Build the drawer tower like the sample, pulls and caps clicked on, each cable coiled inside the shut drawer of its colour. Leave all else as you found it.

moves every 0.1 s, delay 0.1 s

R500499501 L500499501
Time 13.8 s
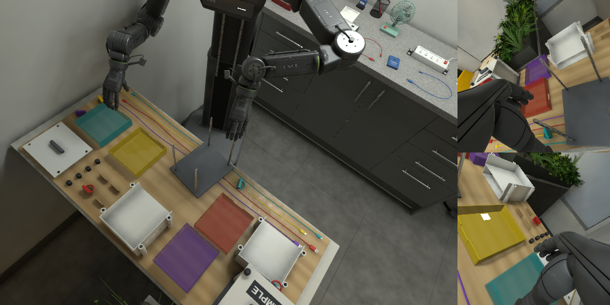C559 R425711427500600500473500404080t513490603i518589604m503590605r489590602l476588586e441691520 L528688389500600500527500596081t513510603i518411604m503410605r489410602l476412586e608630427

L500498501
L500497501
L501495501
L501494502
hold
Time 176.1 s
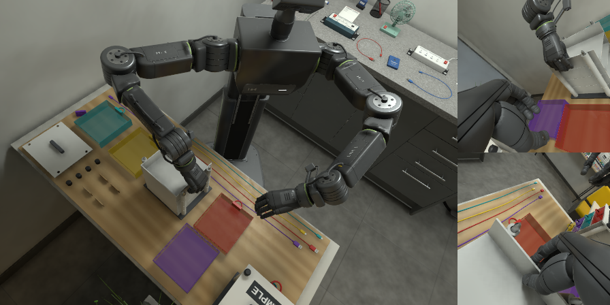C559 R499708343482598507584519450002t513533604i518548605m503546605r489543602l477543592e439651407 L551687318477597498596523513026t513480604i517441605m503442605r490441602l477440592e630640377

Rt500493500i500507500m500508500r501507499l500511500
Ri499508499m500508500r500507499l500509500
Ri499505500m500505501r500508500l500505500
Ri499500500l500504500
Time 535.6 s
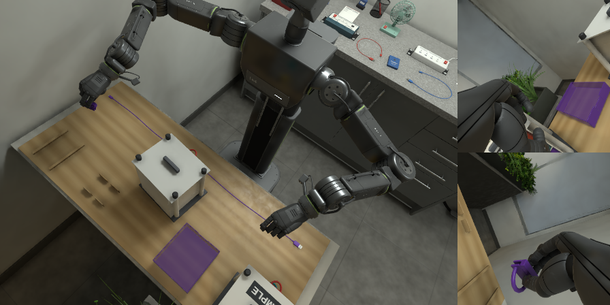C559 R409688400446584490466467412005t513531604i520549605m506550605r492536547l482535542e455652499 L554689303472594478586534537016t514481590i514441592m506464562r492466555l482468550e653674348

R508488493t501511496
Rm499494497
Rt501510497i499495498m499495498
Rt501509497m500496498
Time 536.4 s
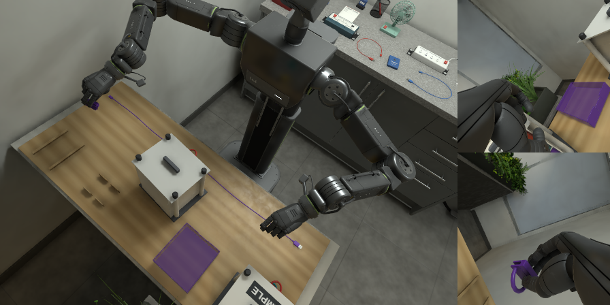C559 R413682396444582488464463415006t512531604i520549605m506550605r492536547l482535542e454651497 L554689303472594478586534537016t514481590i514441592m506464562r492466555l482468550e653674348

Rt502515495i498493498m499493497
R501499502t502516494i498492497m499492496
Rt502516494i499491497
hold
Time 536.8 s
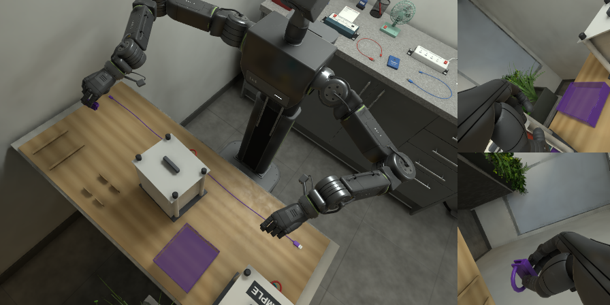C559 R413682396444582488464463415005t513532604i519550605m505549605r492536547l482535542e454651497 L554689303472594478586534537016t514481590i514441592m506464562r492466555l482468550e653674348

Rt501515495m500493497
R500500501
Rt501513495i498492497
Rt501511496i498494498m500494498 B500503500
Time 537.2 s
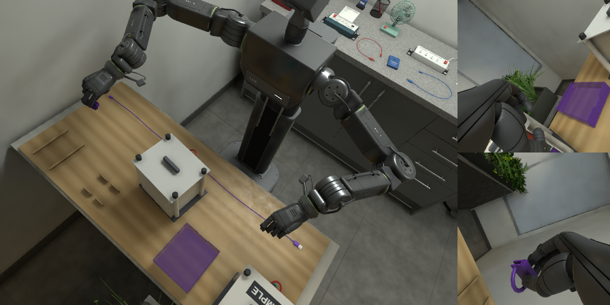C559 R413682396444582488464463415005t513531604i520549605m505550605r492536547l482535542e454651497 L554689303472594478586534537016t514481590i514441592m506464562r492466555l482468550e653674348

R501499501t501509497i499495498m500495498 B501512500
Rt501508497m500496498 B502525500
Ri499495498 B503538500
Rt501507498i499496499 B503548500
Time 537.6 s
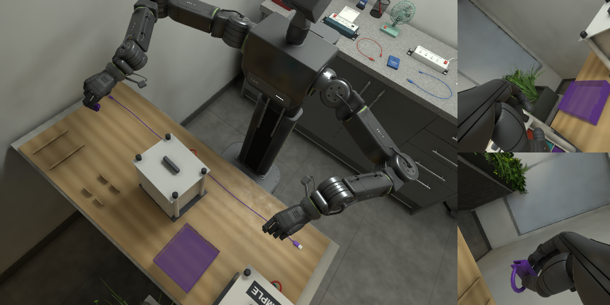C559 R415682394444582488463463415006t513531604i520549605m506550605r492536547l482535542e458651493 L556689300473594478586534537016t514481590i514441592m506464562r492466555l482468550e657674344

Rt501510497i499495498 B504554500
Rt501512496i499494498m499495498 B504558500
B504558500
B504555500
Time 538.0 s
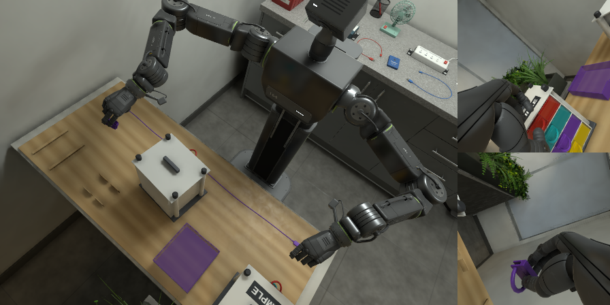C559 R434682377444582488464463415006t513531604i520549605m505549605r492536547l482535542e475651478 L575689283472594479586534537016t514481590i514441592m506464562r492466555l482468550e674674329

B503549500
B502540500
B502529500
B502516501
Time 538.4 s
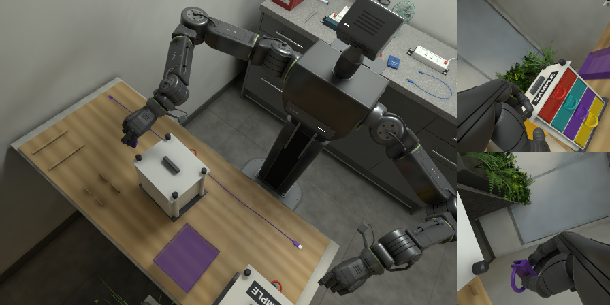C559 R450682362443582489464463414005t513531604i520549605m505550605r492536547l482535542e491651463 L591690268472594479586534537016t514481590i514441592m506464562r492466555l482468550e690674314

hold
hold
hold
hold
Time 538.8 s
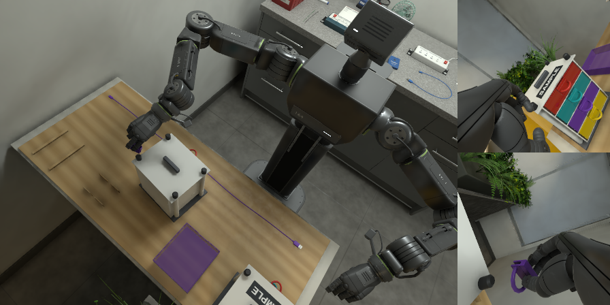C559 R452682360444582488464463415005t513531604i520549605m505550605r492536547l482535542e494651460 L593689266472594478586534537016t514481590i514441592m506464562r492466555l482468550e693674311

hold
hold
hold
hold
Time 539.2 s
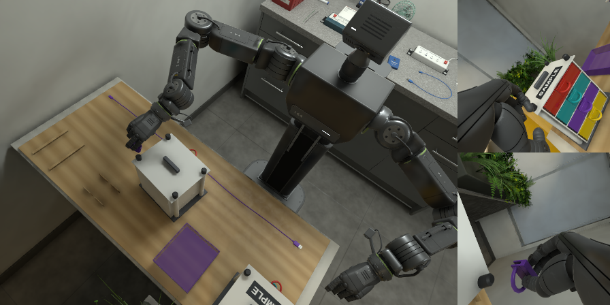C559 R453682359444582488464463415005t513531604i520549605m505550605r492536547l482535542e494651460 L594689266472594478586534537016t514481590i514441592m506464562r492466555l482468550e693674311

hold
R506499497500501500500
R513499490501502500500
R525499479502504500500
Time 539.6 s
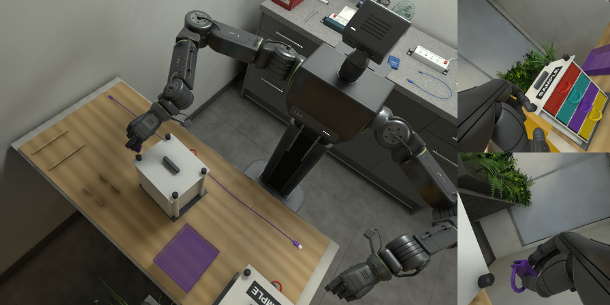C559 R453682359444582488463463415005t513531604i520549605m505550605r492536547l482535542e494651460 L593689266472594478586534537016t514481590i514441592m506464562r492466555l482468550e693674311

R535499469502505500500
R545499459503507499500e493487445
R552499453503508499500e496484432
R557499450504509499500e503476422
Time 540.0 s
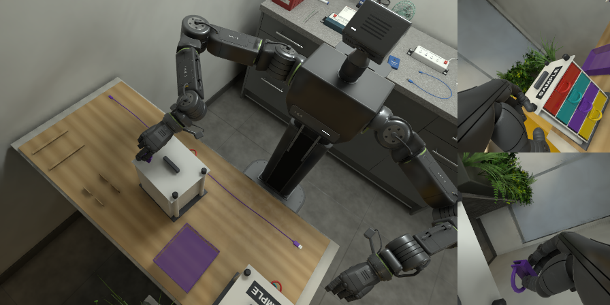C559 R463682350444582494458465416005t513531604i520549605m505550605r492536547l482535542e491649448 L594689266472594478586534537016t514481590i514441592m506464562r492466555l482468550e693674311

R559499449504509499500e513466418
R558500450504509499500e525457417
R556500451504509499500e538454417
R552506454504508497500e545461424
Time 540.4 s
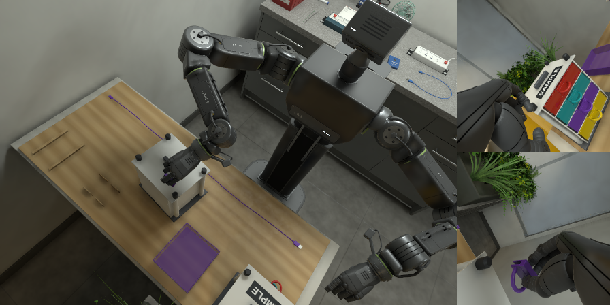C559 R483682332445583504449470420005t513531604i520549605m505550605r492536547l482535542e495638420 L594689266472594478586534537016t514481590i514441592m506464562r492466555l482468550e693674311

R546515459504507495500e548472432
R537529466505504492500e542487444
R528541473506502489500e529506456
R520553479507501486500e515525467
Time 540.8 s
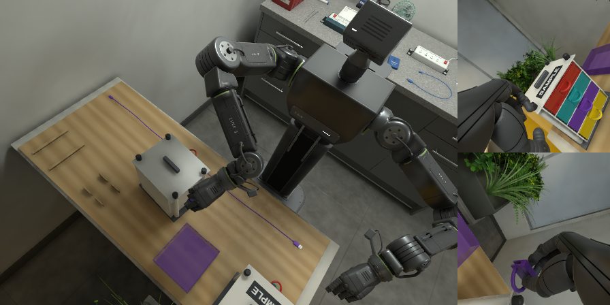C559 R501688317450586514440478423005t513531604i520549605m505550605r492536547l482535542e511626396 L594689266472594478586534537016t514481590i514441592m506464562r492466555l482468550e693674311

R514560484507500484500e507537473
R511561487506499485500e504541478
R509559490505499488500e504540482
R507553494503500492500e504538485
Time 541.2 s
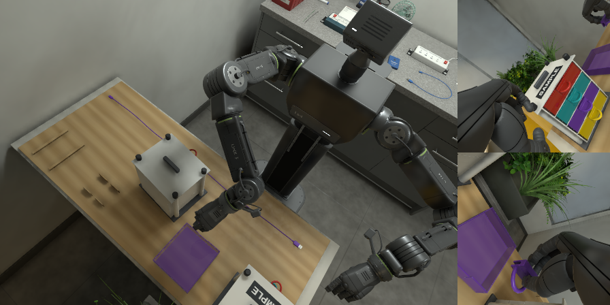C559 R507708310466591523437496422005t513531604i520549605m505550605r492536547l482535542e515637385 L594689266472594478586534537016t514481590i514441592m506464562r492466555l482468550e693674311

R504548497501500495500t501510497i499493498e503537488
R502539500500500497500e499535495
R500531501
R500520502t501510497i499494498
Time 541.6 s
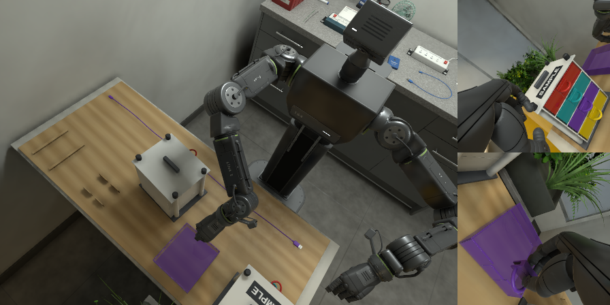C559 R509725308473593526437503423005t512531604i520549605m505549605r492536547l482535542e516649381 L594689266472594478586534537016t514481590i514441592m506464562r492466555l482468550e693674311

R500512502t501509497i499495498m500497499
R500505501t501507498
Ri499496498
Rt501506498m500497499l500500501
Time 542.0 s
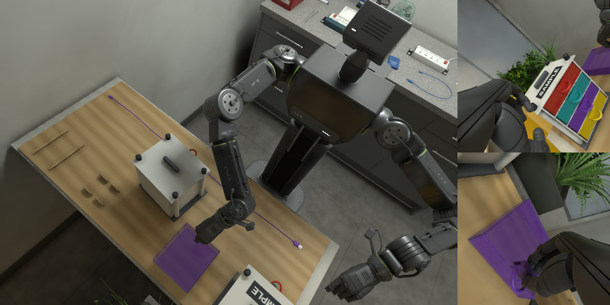C559 R509731308474593526437503422006t512530604i520548605m505550605r492536547l482535542e516654380 L594689266472594478586534537016t514481590i514441592m506464562r492466555l482468550e693674311

Ri499497499m500498499r499500501
Rt501507498i499496499m500497499
Rt501509497m500496498
Rt501510497i499494498
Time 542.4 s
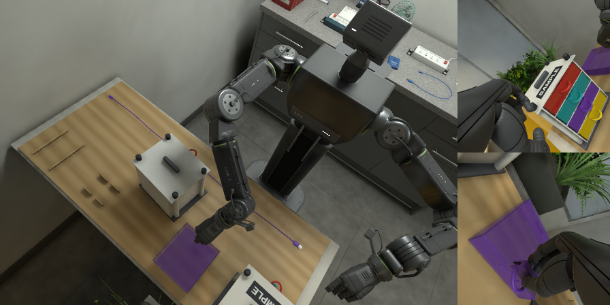C559 R509731308474593525437503422006t512530604i520549605m505550605r491536548l481535543e516654380 L594689266472594478586534537016t514481590i514441592m506464562r492466555l482468550e693674311

R500499502r500500499
hold
Rt501509497
hold
R500499502
hold
Rt501508498
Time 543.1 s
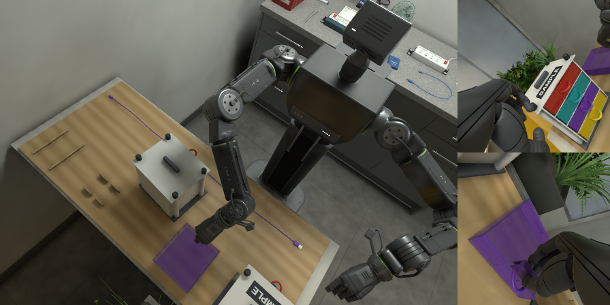C559 R509731308474593525437503422006t513531604i519549605m505549605r491536547l481535543e516654380 L594689266472594478586534537016t514481590i514441592m506464562r492466555l482468550e693674311

hold
R500500501501500501500
R500502500502501502500i499495498m500497499
R500504499503502503500t501507498i500496499
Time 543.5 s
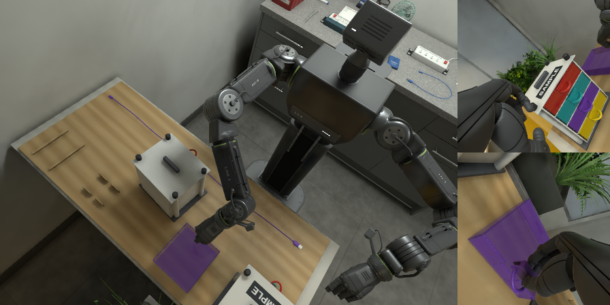C559 R509731308473593526437503422006t512530605i519549605m505549605r491536547l481535543e516654380 L594689266472594478586534537016t514481590i514441592m506464562r492466555l482468550e693674311

R500506499503503504500t501506498m500498499
R501506499503503504500i500497499r500500501
R501506500502502503500t500505499m500498500l501499501
R500505501t500504499i499498499r500500502
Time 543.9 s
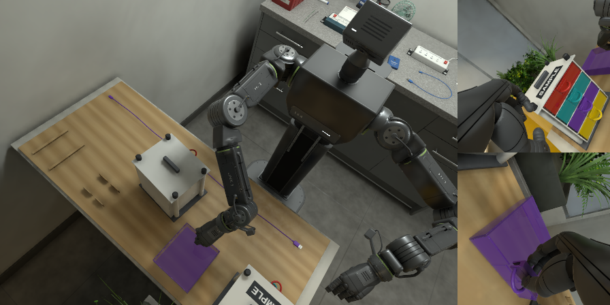C559 R509734307470590531434504425006t512530605i520549605m505550605r491536548l482535543e520657377 L594689266472594478586534537016t514481590i514441592m506464562r492466555l482468550e693674311

R500505501501501501500t501505498m500498499l501499501
R500504501t501504499r500499501l500500501
R500503501500500500500t501503499i500498499m500499499r500499501l500500501
Rt501506498i500497499m500498499l500500501
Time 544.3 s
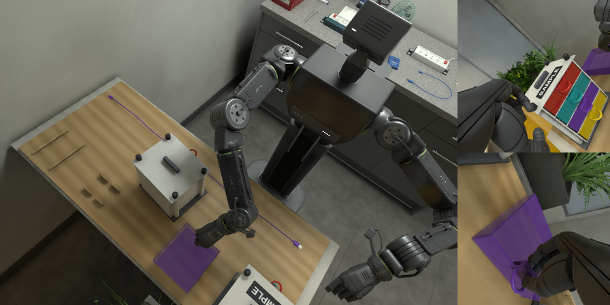C559 R509735307469590532433504426007t513530605i520549605m505550605r491535549l482534545e521659376 L594689266472594478586534537016t514481590i514441592m506464562r492466555l482468550e693674311

R500501502t501510497i499496499m500496499
Rt501511496i499495498m499495498r500501498l500501499
Rt501512496i499494498
Rt501511497l500501498
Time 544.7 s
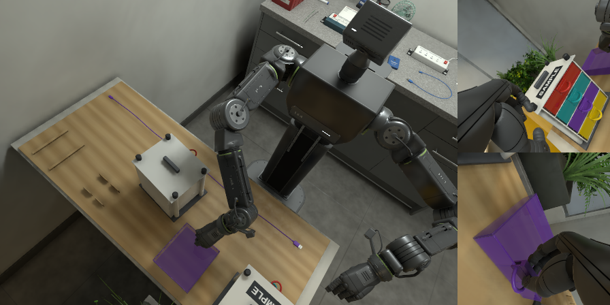C559 R509736307469590532434504425006t513531604i520549605m505550605r491535549l482535545e521659376 L594689266472594478586534537016t514481590i514441592m506464562r492466555l482468550e693674311

Rr500501499
Rm500495498r500501499
Rt501509497i499495498m500496498
R500500502t501507498i499496499m500497499
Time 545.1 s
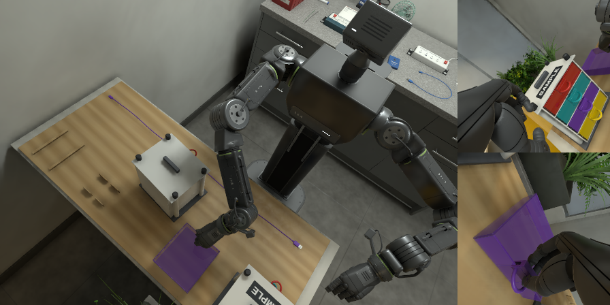C559 R509736307469590532434504425005t512531605i520549605m505550605r491536548l481535543e521659376 L594689266472594478586534537016t514481590i514441592m506464562r492466555l482468550e693674311

R499501502499500499500t501505498i499497499r500499500
R499503502498500497500t501504498m500498499r500499501l501499501
R499504502496500496500t501503499i500498499r500499502l501499502
R499505503495500494500t501505499i500497499
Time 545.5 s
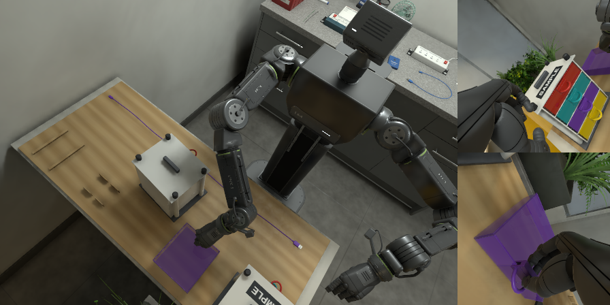C559 R509737307472591530434504425007t512530604i520549605m505550605r492535548l482534544e520660377 L594689266472594478586534537016t514481590i514441592m506464562r492466555l482468550e693674311

R499504503494500493500t501510497i499496498m500496498e488508510
R498503503493500492500t502514496i499494498m500495498r500500499l500500499e486508512
R498502503494500492500t501512496l500501499
R497501503495500494500r500501498
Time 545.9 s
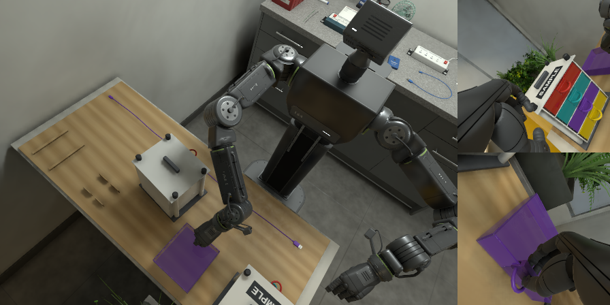C559 R509739307479595524434504425005t513531604i520549605m505550605r492535549l482534544e517661380 L594689266472594478586534537016t514481590i514441592m506464562r492466555l482468550e693674311

R498501503t501510496l500501499
R498501502500500500500t501508497i499495498m500496498
R499501502502500503500t501507498i499496499
R500501502504500505500t501508498
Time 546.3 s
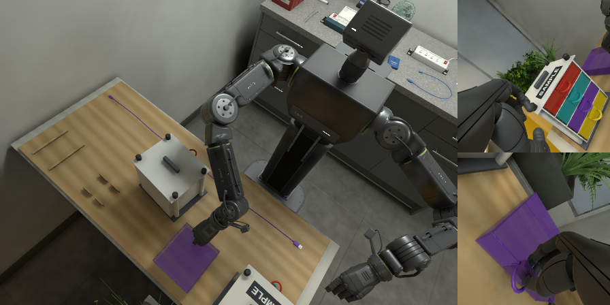C559 R509739307482596522434505425006t513530604i520549605m506549605r492536547l482535543e514662382 L594689266472594478586534537016t514481590i514441592m506464562r492466555l482468550e693674311

R501502501504500506500t501511497i499495499
R501502501504500506500
R500501501503500504500t501508497i499495498m499497499
R500501501502500503500t501506498i499497499
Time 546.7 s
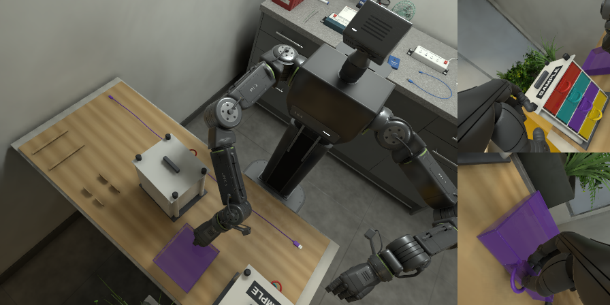C559 R509740307476593526434504425006t513531605i520549605m506550605r492536547l482535543e517663380 L594689266472594478586534537016t514481590i514441592m506464562r492466555l482468550e693674311

Rt501505499i500498499m500498500r500500501l501499501
Rt501505499r500499501
hold
Rt501505498m500499499r500499501l500500501
Rt500503499i499499500r500500502l500500502
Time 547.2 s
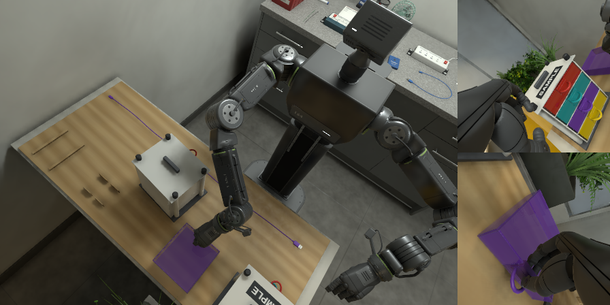C559 R508740307474593527434504425007t513530605i520549605m506550605r492535549l482534544e518663379 L594689266472594478586534537016t514481590i514441592m506464562r492466555l482468550e693674311

Rr500500502l500499502
Rt501512496i499495498m499496498r500499502
Rt503524490i498489496m499490496
Rt505534481i497483492m499484492r500500499l500501499
Rt505534480i497483492r500500498
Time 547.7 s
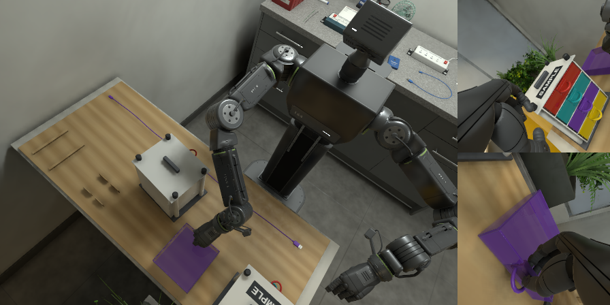C559 R508741307474593527434504425005t513531604i519548605m505549605r492534551l482533546e518663379 L594689266472594478586534537016t514481590i514441592m506464562r492466555l482468550e693674311

Ri498482491m500484491l501501498
R500500502t507534480i501481491r500501498l500501498
R500502502t505533481
R500504502t503533480i496482491m498485492r500501498
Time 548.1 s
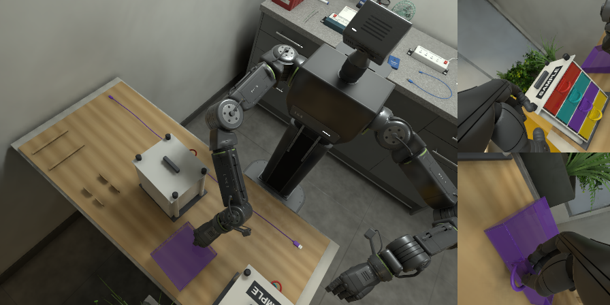C559 R508741307474593527434504425003t514532604i519549605m507548604r492535548l482535544e518663379 L594689266472594478586534537016t514481590i514441592m506464562r492466555l482468550e693674311

R500506501
R500509501
R500511502
R500512502
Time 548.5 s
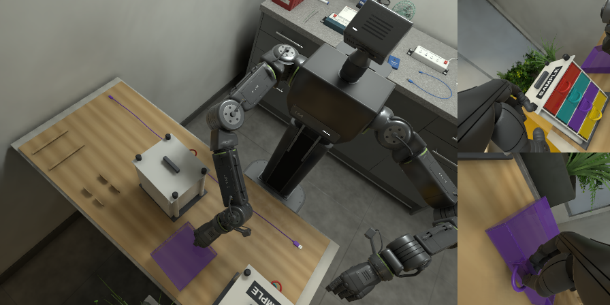C559 R508741307474593527434503425003t513532604i518549605m507548604r492536547l481535543e518664379 L594689266472594478586534537016t514481590i514441592m506464562r492466555l482468550e693674311

R499513502
R499514502501500499500
hold
hold
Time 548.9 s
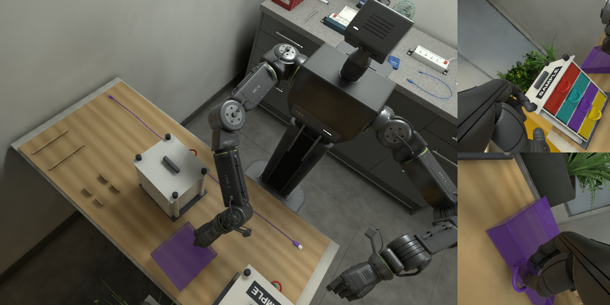C559 R509741307473592527433503425003t512532603i518549605m507548604r492536547l481535543e519665378 L594689266472593478586535537016t514481590i514441592m506464562r492466555l482468550e693674311

hold
R499511502
R499509502
R499505502
R499501502
R500499502
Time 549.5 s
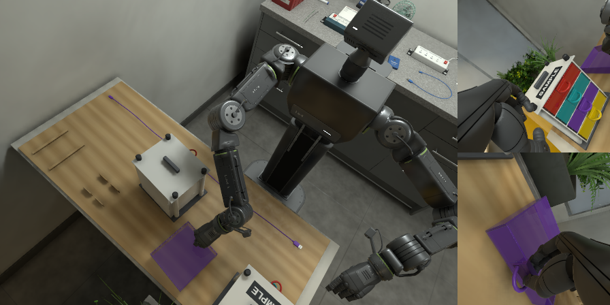C559 R508741307474592528433504426003t513532604i518548605m507548604r492536547l481535543e519665378 L594689266472594478586534537016t514481590i514441592m506464562r492466555l482468550e693674311

R500498502
R500498502
hold
hold
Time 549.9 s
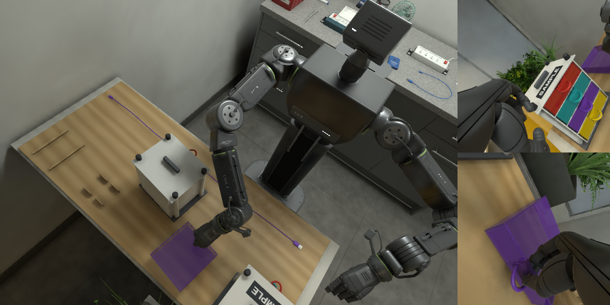C559 R508741307474592528434504425003t513532604i518548605m507548604r492536547l481535543e518664379 L594689265472594479586534537016t514481590i514441592m506464562r492466555l482468550e693674311

R501497502
R501497502
R504496504499499501500
R507495506498498502500
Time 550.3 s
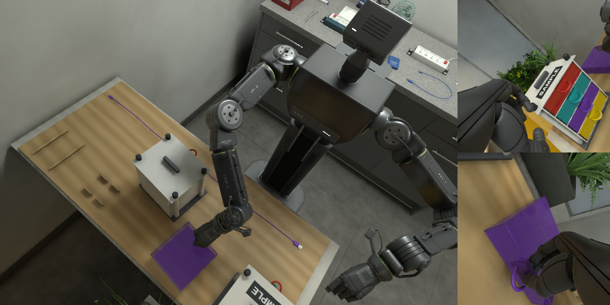C559 R508740307474592528434504425003t513532604i519548605m507548605r492536547l481535543e518664379 L594689266472594478586534537016t514481590i514441592m506464562r492466555l482468550e693674311

R513495510497497502500
R518496514497496502500
R524497518497495502500i498482492m497484491r499501500l500500499e494491505
R527498521498495502500e496492503
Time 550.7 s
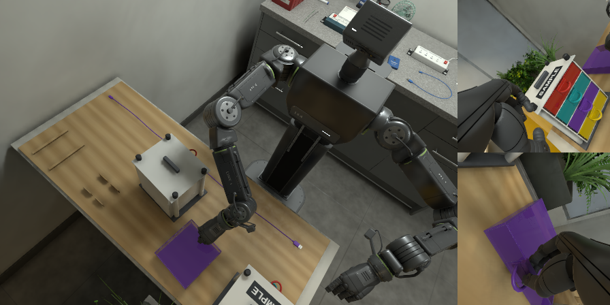C559 R513739311470593524437500423003t513532604i519549605m507548605r492536547l481535543e515660381 L594689266472594478586534537016t514481590i514441592m506464562r492466555l482468550e693674311

R528499525498496502500e497492502
R528499528498497502500
R528500531
R528499532499498501500
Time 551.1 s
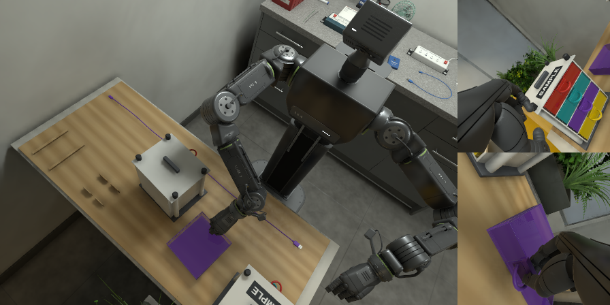C559 R522739318467592520440496420003t513533603i517550605m506549605r491536547l481535542e514658382 L594689266472594478586534537016t514481590i514441592m506464562r492466555l482468550e693674311

R527499532499498501500e501492500
R525499531t503532482i499480491m498483490e508484493
R521500526500499501500e510481491
R516499521e512483490
